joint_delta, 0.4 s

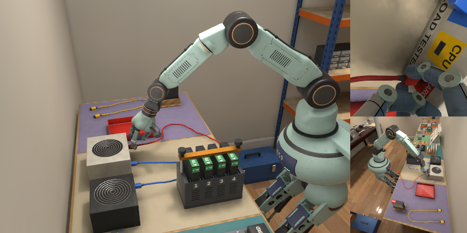R joints 11 39 86 13 21 -18, 639 -121 61, 42 -3 -91, 90 -7 42, 23, tips 0 28 102, 13 -3 143, -16 -1 145. Torso joints 239. Base. Camera 688 898 757, -18 -85 -49, -98 22 -2

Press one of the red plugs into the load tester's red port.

R499502496500500500485t500500500i478499487m523497487 B500500500
